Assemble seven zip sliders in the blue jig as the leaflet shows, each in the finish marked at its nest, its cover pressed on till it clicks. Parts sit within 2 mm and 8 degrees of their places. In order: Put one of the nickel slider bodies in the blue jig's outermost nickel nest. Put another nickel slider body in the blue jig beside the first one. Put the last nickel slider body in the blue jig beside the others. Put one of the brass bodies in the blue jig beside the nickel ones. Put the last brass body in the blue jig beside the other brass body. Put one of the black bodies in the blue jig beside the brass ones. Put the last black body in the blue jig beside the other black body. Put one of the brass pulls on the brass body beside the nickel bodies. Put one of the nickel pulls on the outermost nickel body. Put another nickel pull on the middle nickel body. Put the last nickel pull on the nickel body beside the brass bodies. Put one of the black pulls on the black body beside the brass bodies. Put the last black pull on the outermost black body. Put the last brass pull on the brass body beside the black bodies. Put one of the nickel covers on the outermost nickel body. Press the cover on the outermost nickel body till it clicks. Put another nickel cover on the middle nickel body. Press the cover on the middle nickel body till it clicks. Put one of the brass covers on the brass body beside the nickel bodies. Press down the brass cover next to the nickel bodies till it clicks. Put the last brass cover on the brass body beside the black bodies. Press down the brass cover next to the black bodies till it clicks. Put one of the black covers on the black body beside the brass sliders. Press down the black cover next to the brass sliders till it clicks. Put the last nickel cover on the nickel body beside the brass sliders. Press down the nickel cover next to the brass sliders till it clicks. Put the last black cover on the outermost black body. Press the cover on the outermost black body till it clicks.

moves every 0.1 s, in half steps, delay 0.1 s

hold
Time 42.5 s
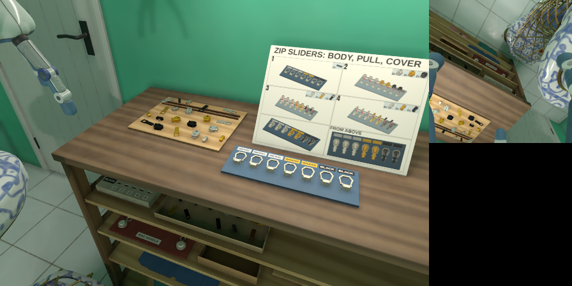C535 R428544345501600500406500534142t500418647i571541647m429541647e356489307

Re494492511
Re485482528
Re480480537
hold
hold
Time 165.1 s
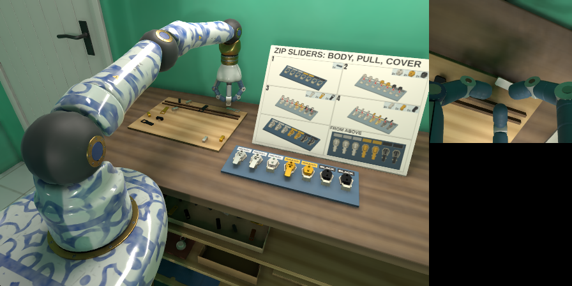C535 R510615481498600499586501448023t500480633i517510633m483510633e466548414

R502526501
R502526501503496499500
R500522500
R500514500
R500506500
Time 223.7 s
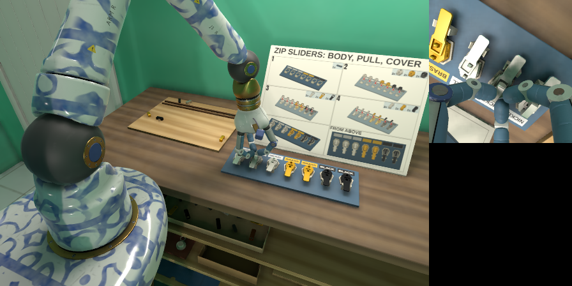C535 R527616403517598497409517537008t500486633i509507632m491507632e464496385

R500500500
Rt500502498i501499499m500499499
Rt500499498i503500500m497500500
Rt500497499i505501501m495501501
Ri505502501m494502501
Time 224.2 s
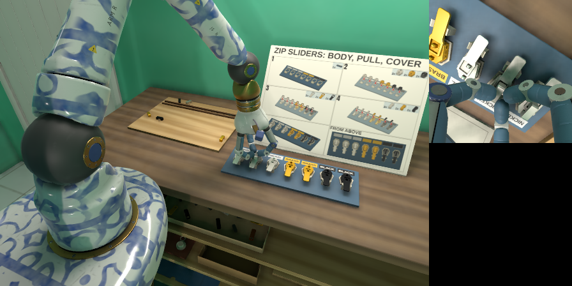C535 R527617403517598497409517537012t500485632i511507632m489507632e464496385

hold
Rm498501500
hold
hold
R500490500
R500482500t500503500i498499500m502499500
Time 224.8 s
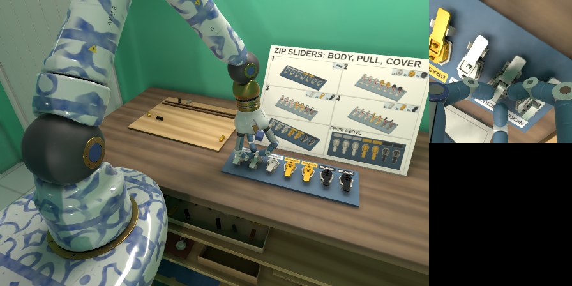C535 R527616403517598497409517537018t500483632i515509632m485509632e464496385

R505486498502500510500t500505500i496497500m504498500
R510496498504500520500t500505500
R513500495505500522500t500504500i496497500m504497500
R509500495506500520500t500504500i496498500m504497500
R505500498505500513500t500504500i496498500m504497500
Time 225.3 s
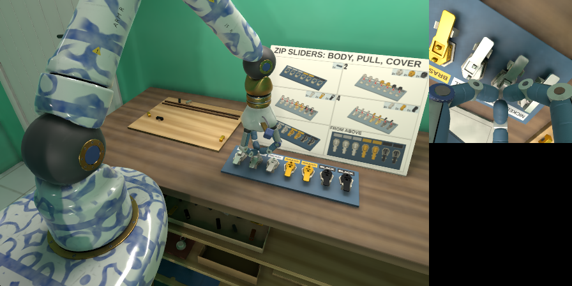C535 R529614403504600499407504537007t500489632i510506632m489506633e469496382

R503502499t500504500i496498500m504498500
R498506499t500505500i496498500m505498500
R500510500t500501499i499499499m502499499
R501516498t500503498i496497497m504498497
R501520498m504497497
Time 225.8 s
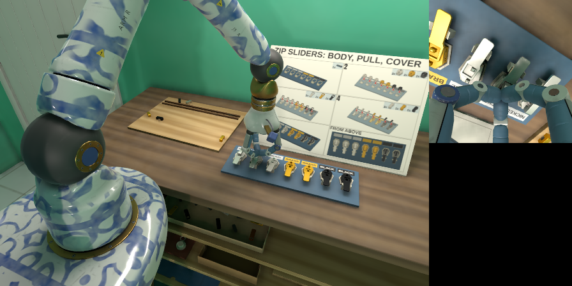C535 R529616403500600501407500537000t500493633i507504633m493504633e474497382

R500518500
R500518500
R501518498
R501514498t500504498i494497498m506497498
R501502498t500507496i491495495m510495495
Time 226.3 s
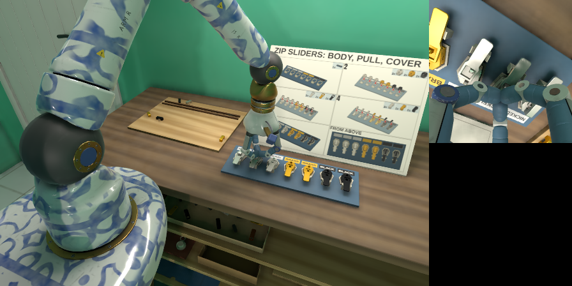C535 R529617403500600502407500537000t500493632i507504631m493504631e474498382

R501488498t500508495i489494494m511494494
R501480498t500503496i495497495m506497495e487494498
R500480500t500494499i504502499m496502499
R499486502t500487500i511506500m490506500
R500490500m489506501
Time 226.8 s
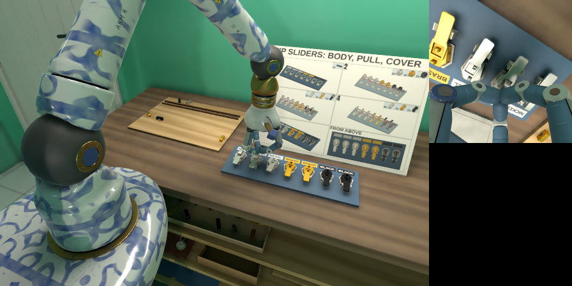C535 R529613403500600501407500538002t500490632i508504631m492504631e472496381

R500494500i508505502
hold
hold
hold
R483500512500494500500
R465500526500490500500
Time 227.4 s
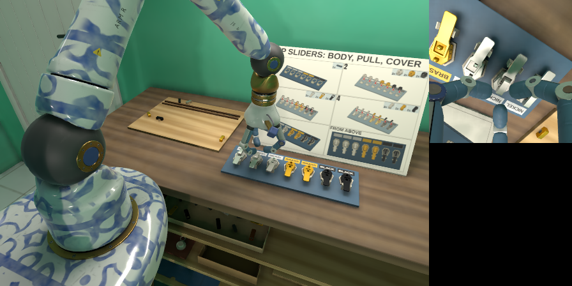C535 R529612403500600501407500537024t500480633i517510633m483510633e472496381

R445498540500486500500
R431498551500480500500
R421498558500480500500
R417498562500480500500e452496512
R413498565500480500500e451498514
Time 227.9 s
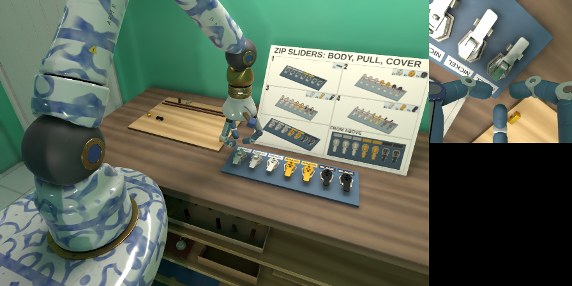C535 R513612414500600501403500523024t500480633i517510633m483510633e463493382

R411498564499480502500e456500512
R414498563499480502500e458502513
R416498564502480501500e458504513
R414498563502480501500
R414498563500480500500
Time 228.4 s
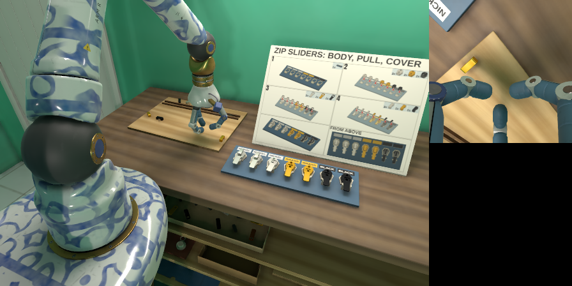C535 R486611434500600501400500502024t500480633i517510633m482510633e448494386

R413500565500480500500
R413500565502480501500
R416498564502480501500
R416498564500480500500e461524521
R413498565500480500500e459528525
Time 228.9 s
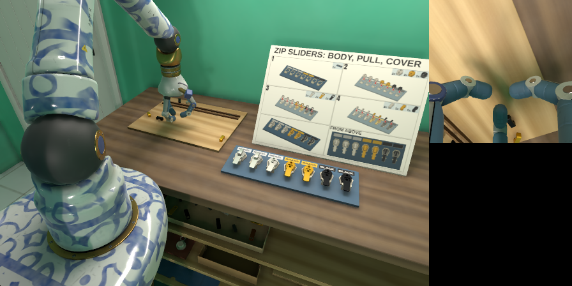C535 R464611450500600501401500484024t500480633i517510633m482510633e440497390

R414498563502480501500e465528523
R421500558502480501500e471528524
R430504553502480501500e475530524
R445504540502482501500
R462504528502488501500
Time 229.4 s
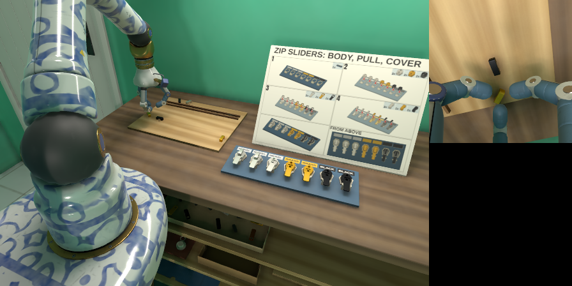C535 R440611467500600500407501464024t500480633i517510633m482510633e429507398

R480502515502494501500
hold
hold
hold
R502512501
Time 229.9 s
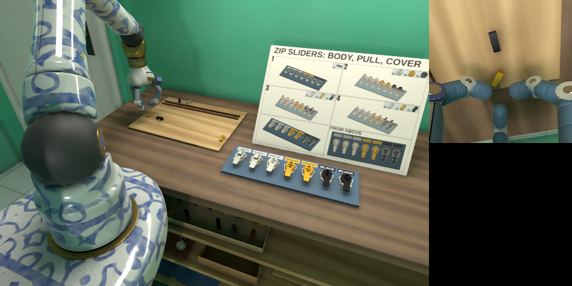C535 R436612470500600501408500460024t500480633i517510633m482510633e428508399

R504526502499498502500
R504532502
R502530501
R501522498
R501516498
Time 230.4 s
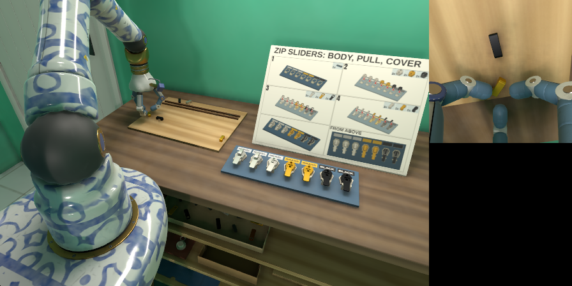C535 R437618470499600500409500459024t500480633i517510633m482510633e429512402

R500508500
hold
hold
Rt500505500i495497500m504498500
hold
Rt500505500m504498500
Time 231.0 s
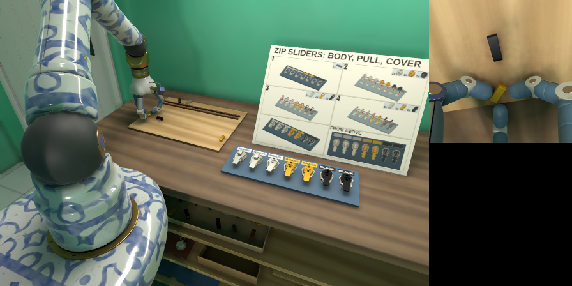C535 R437620470499600501409500459019t500483633i515509633m484509633e429513402

Rt500504500i495497500m505498500
Rt500504500i495497500m504498500
Rt500499500i500500499m505497500
Rm505496499
Rm505496499
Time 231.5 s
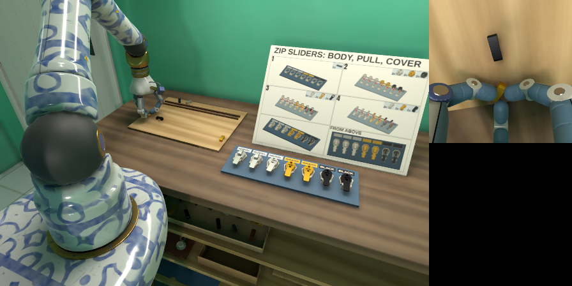C535 R437620470499600501409500459011t500486633i511507634m489507634e429512402

Rt500502499i499499499m501499498
Rt500504498i496497498m502498497
hold
Rt500502499i498498499m501497498
hold
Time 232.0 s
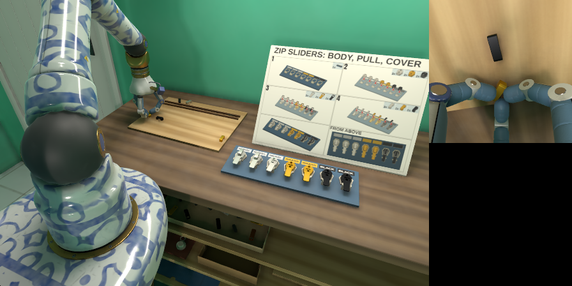C535 R437620470499600501409500459009t500486633i510507632m491507633e429512402

hold
R500490500
R503480499
R513466491500502500500
R527458482500504500500
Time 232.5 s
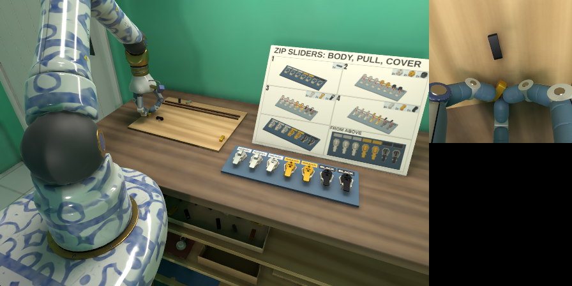C535 R437617470499600501409500459009t500485633i510507632m491506632e430510400

R552466465498510499500e515466474
R575480450498514499500e522464473
R586490441498516499500e531466473
R587496440498518499500e535472477
R586500441498518499500e535476479
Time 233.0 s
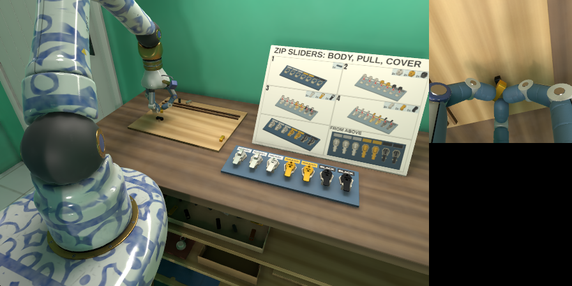C535 R453611460500600500405500469009t500485633i510506632m491506632e435502394

R587500440498518499500t500503498i500497499m500497499e534480481
R587498440498516499500e535482483
R586498441498516499500e536486484
R586500441498518499500i499499499m502498498e536490486
R586500441498518499500e536492486
